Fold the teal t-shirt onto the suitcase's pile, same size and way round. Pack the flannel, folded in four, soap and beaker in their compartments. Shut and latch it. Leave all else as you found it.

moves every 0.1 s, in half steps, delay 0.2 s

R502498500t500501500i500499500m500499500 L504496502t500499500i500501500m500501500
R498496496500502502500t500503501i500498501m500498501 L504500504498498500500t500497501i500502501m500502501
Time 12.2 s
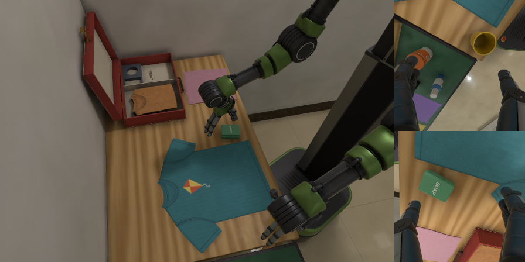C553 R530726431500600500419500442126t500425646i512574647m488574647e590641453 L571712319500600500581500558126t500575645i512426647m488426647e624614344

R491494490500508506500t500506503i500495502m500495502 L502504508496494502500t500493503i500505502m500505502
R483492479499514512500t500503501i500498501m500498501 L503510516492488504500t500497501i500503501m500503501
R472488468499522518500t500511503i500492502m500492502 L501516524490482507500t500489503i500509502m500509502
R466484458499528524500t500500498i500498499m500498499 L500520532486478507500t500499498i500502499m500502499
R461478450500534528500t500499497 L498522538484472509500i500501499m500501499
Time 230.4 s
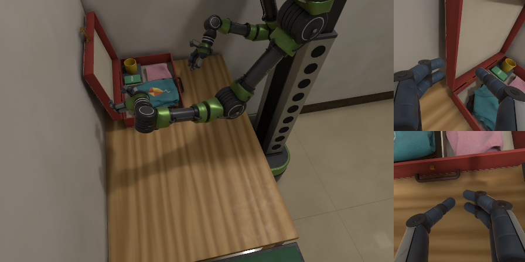C553 R498736536448585489480501598012t500485646i512514647m488514647e608705570 L423698441423539551550487586051t500535646i512467647m488466646e535694432

hold
L496496500
L502498500500500500500
L502498500
hold
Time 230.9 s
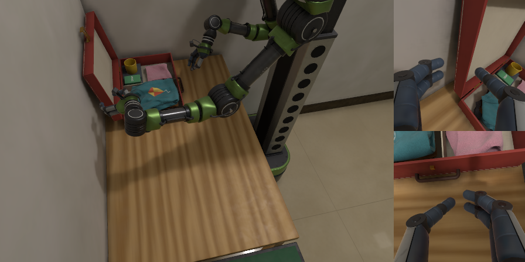C553 R498736536448585489480501598012t500485646i512514647m488514647e608705570 L417698438423539550550487586051t500535646i512467647m488466646e529689430

hold
L498500504i500499500
L494504506t500502500i500498500m500498500
L489508513
L485512515500500502500t500503500i500496500m500497500
L479516519i500497500
L477518523t500503500i500497500m500497500
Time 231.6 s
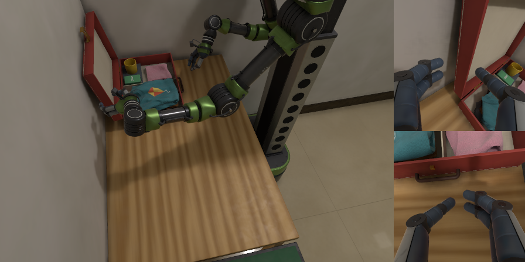C553 R498736536448585489480501598012t500485646i512514647m488514647e608705570 L416698438423539550550487586053t500536646i512466647m488465646e529688430

L475520525498500502500
L478520527i500498500
L480522527
L480522529
L482520531
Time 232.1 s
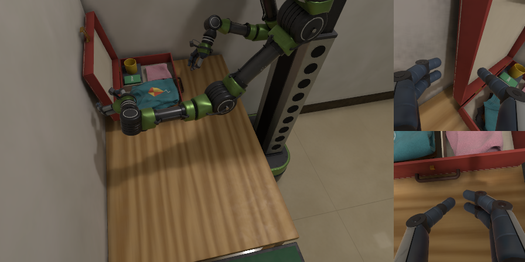C553 R498736536448585489480501598012t500485646i512514647m488514647e608705570 L411702442423538551550488586059t500539646i512462647m488462646e526686431

L482518533t500496500i500504500m500504500
L484514531t500496499i500503500m500503500
L486510531t500497500i500503500
L487506527t500498500
L491502521t500493499i500506499m500506499
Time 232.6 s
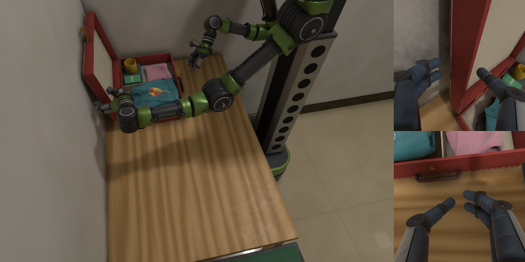C553 R498736536448585489480501598012t500485646i512514647m488514647e608705570 L407706448422538550550488586056t500537646i512464647m488464646e523684433

L495500512t500498500i500501500m500501500
Lt500493499i500506500m500506500
Lt500501501i500501501m500500501
L502498502i500501500
Li500499500
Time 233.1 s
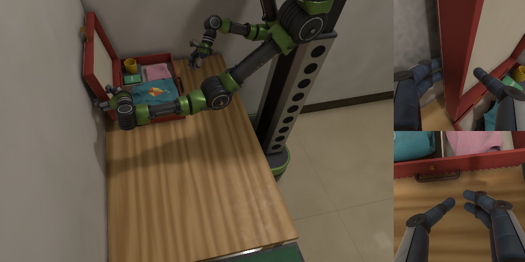C553 R498736536448585489480501598012t500485646i512514647m488514647e608705570 L405707452422538550550488586045t500530645i512468646m488469646e522683435

Lt500502500
hold
hold
L502498502
hold
L502498504
hold
L502498502
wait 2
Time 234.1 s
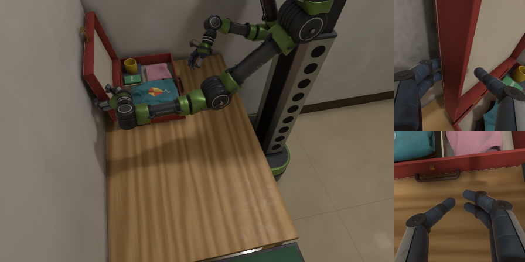C553 R498736536448585489480501598012t500485646i512514647m488514647e608705570 L405707452422538550550488586048t500533646i512468647m488468647e522684435

L504496502500502502500t500499500i500501500m500501500
L508494502500502506500t500497500i500503500m500503500
L514490503499504510500t500495499m500504499
L518488503499506514500t500491498i500506499m500507499
L524484503497508518500t500488497i500509498m500511498
L526480503497510522500t500491498i500507498m500509498
L528476504495510522500t500493498i500506499m500509498
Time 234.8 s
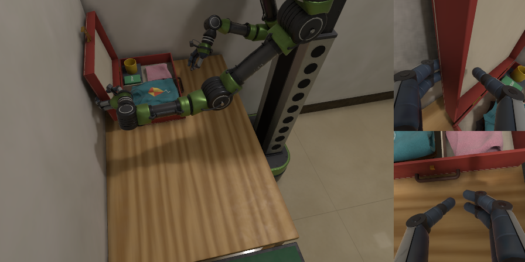C553 R498736536448585489480501598012t500485646i512514647m488514647e608705570 L406706452422534552552491585038t500527644i512472646m488470647e524685435

L530472504495508522500t500500499i500501500m500503499
L530470506495508522500t500506503i500497502m500499501
L530468506495506522500i500497502
L532468506497506520500m500499502
L534468506497504520500
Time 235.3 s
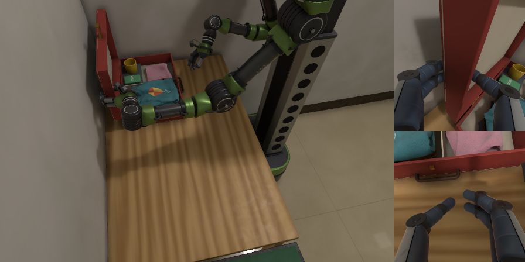C553 R498736536448585489480501598012t500485646i512514647m488514647e608705570 L411701453421525556558501582030t500523644i512477646m488475646e528690436

L537472508497504520500
L539474508495504520500t500499500m500502500
L539476510495504520500m500503499
L539476510495502520500
L541478510495502520500m500502499
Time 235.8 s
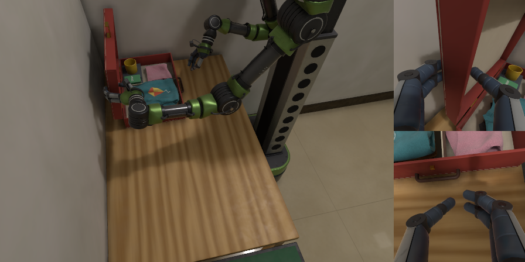C553 R498736536448585489480501598012t500485646i512514647m488514647e608705570 L418696454419515557559511580033t500526646i512475647m488474648e534695437

L541480508495502520500
L542484508495502520500m500500499
L545486509493502520500
L545488509493500518500m500499500
L545490509493500518500
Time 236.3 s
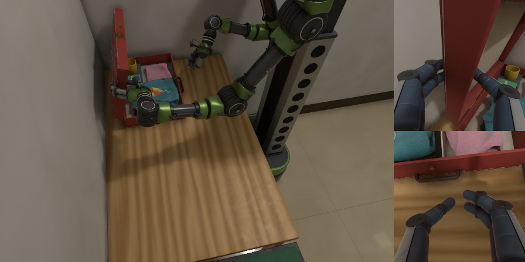C553 R498736536448585489480501598012t500485646i512514647m488514647e608705570 L425692456419507558558522579032t500525646i512475647m488477646e541700439

L545492509493500516500
L544494507493500516500
L542496508493500516500
L539496508495500514500
L533496508495500512500
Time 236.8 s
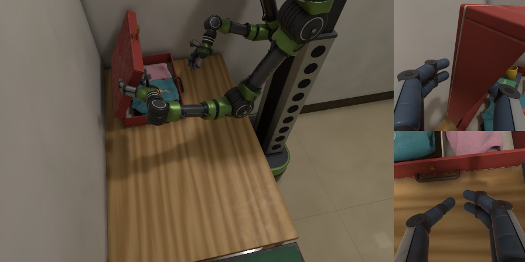C553 R498736536448585489480501598012t500485646i512514647m488514647e607705570 L433691457418500558555532577033t500525646i512475647m488476646e549705441

L524498507497500510500
L516498505t500500499
hold
hold
hold
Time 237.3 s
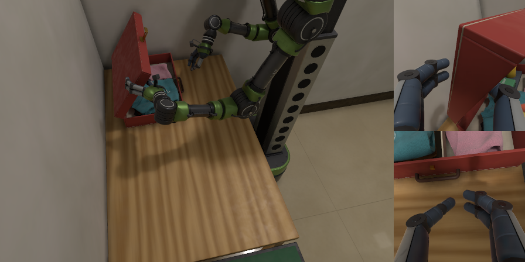C553 R498736536448585489480501598012t500485646i512514647m488514647e607705570 L438690458418496558552538576033t500526645i512475647m488476646e553707443

Lt500499500
hold
L504498500
L508498502498502502500
L514500501496502504500i500499500m500499500
L522502503494502508500
L532504504493502512500t500501500m500498500
L540508506491502515500i500499500
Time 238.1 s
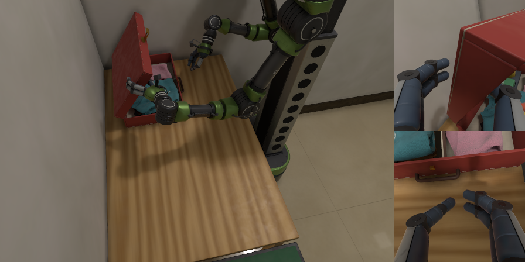C553 R498736536448585489480501598012t500485646i512514647m488514647e607705570 L439690459419496558552539576033t500526645i512475647m488476646e553707443

L544510507491502517500t500502501i500498500m500498500
L546512507489502519500
L546514507489502519500t500502500i500498500m500498500
L546516507487502519500
L548516507487502519500t500502500i500498500m500498500
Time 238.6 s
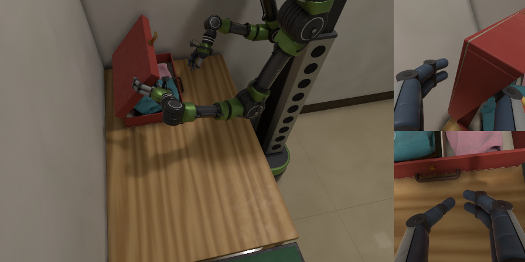C553 R498736536448585489480501598012t500485646i512514647m488514647e607705570 L447692460420491560549549572039t500529646i512473647m488473647e561710445

L546518507487502517500t500501500
L546520507485504517500
L545522509485504515500
L542524508483504515500t500499499i500499500m500499500
L542526508483504515500t500498499
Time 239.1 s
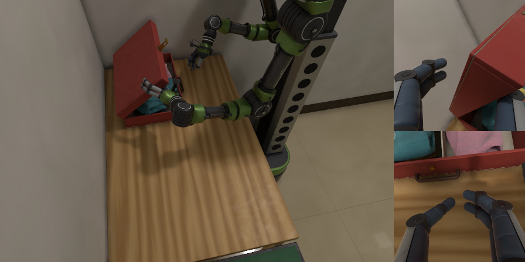C553 R498736536448585489480501598012t500485646i512514647m488514647e607705570 L456696461422487562543561567044t500532646i512471647m488471647e569712448

L541526508483504515500t500498499i500499500m500499500
L541530508483504515500
L539530508481504515500i500499500m500499500
L538532506479506515500
L536532504477508515500t500499500i500498500m500498500
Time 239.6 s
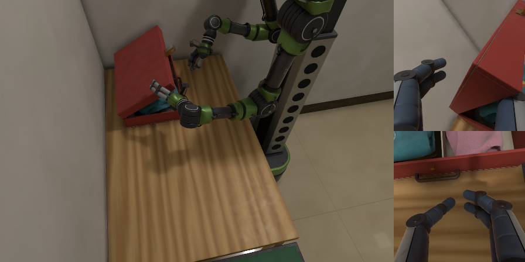C553 R498736536448585489480501598012t500485646i512514647m488514647e607705570 L462701462425487565539571559044t500532645i512470647m488470647e574713450

R502498500 L536534502477508513500t500500501
L536536500475508513500t500501500i500498500m500498500
L534536498475508513500
L534538498473508514500t500500499
L530538498473508514500m500499500
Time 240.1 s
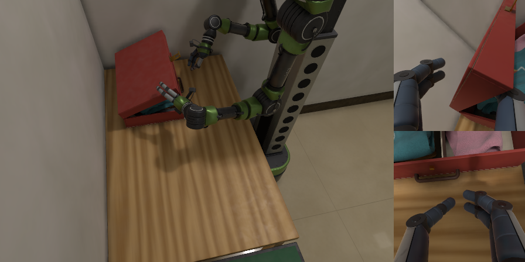C553 R498736536448585489480501598012t500485646i512514647m488514647e607705570 L469708464429489570532583546048t500534646i512468647m488468647e581714453

L528538498473506514500t500499500i500499500m500499500
L528540498473506516500
L526540499471506516500i500498500m500499500
L524540499471508514500m500499500
L522540499471508514500
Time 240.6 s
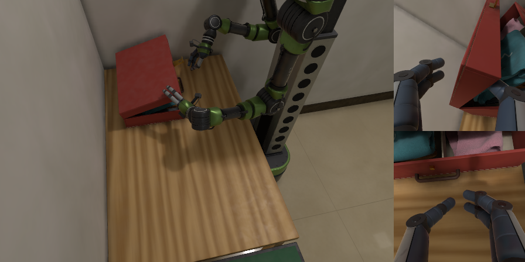C553 R498736536448585489480501598012t500485646i512514647m488514647e607705570 L475716464433495574525592530052t500536646i512468647m488467647e585715455

L522540499473506514500t500497499
L520540499475504515500
L520540501477504515500t500497499
L518538501479502515500
L514532499483502513500t500497500
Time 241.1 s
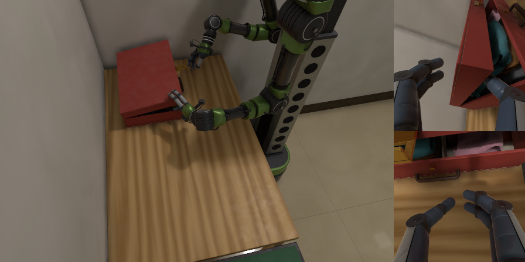C553 R498736536448585489480501598012t500485646i512514647m488514647e607705570 L478723464436501577517598513052t500536645i512466647m488467647e588715456

L512524499489500511500
L508514500492500506500t500496500
L506510500t500499500
hold
Lt500504500
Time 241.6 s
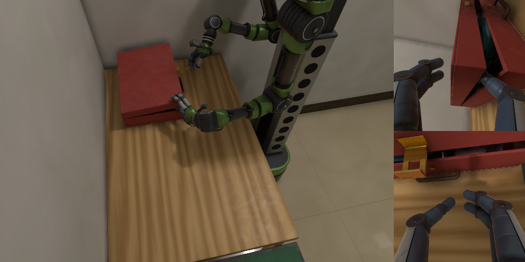C553 R498736536448585489480501598012t500485646i512514647m488514647e607705570 L481729465437503577509600503047t500530645i512466647m488467647e592715458

Lt500505500
Lt500507500
Lt500508500
L504504494t500509500
L506504492t500509501
L507506488t500510501
L509506485t500510501
L509506483
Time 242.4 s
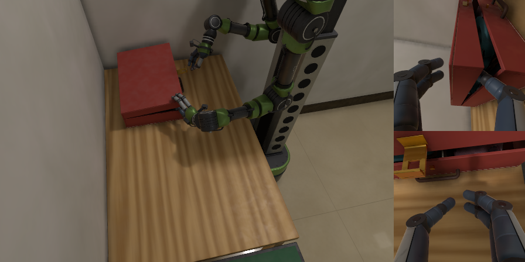C553 R498736536448585489480501598012t500485646i512514647m488514647e607705570 L481729464437504577508600502048t500532645i512466647m488467647e592715458

L507506486t500508500
L507508488
L505508490
L506508492
L504506494
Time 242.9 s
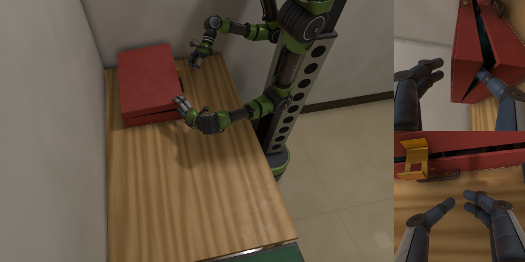C553 R498736536448585489480501598012t500485646i512514647m488514647e607705570 L482730462437504577508600502052t500536646i512466647m488467647e592715458

L504506494
L504508494t500506500
L504508494
L504508496
L504508496
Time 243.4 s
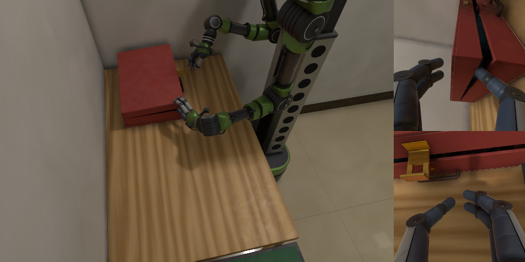C553 R498736536448585489480501598012t500485646i512514647m488514647e607705570 L483731460437504577508600502051t500535645i512466647m488467647e592715458

L504508494
L506508492
L505508490t500508501
L507504488t500508501
L509502483
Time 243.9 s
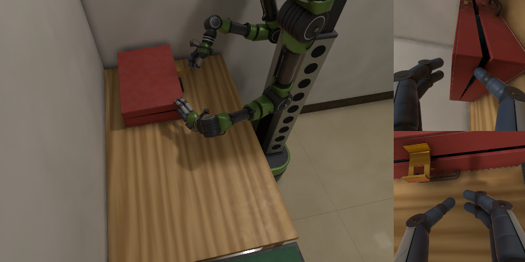C553 R498736536448585489480501598012t500485646i512514647m488514647e607705570 L483732459437504577508600502051t500534645i512466647m488467647e592715458

L513496473t500504501
L516490463t500496500
L514490469t500494500
L511492479
hold
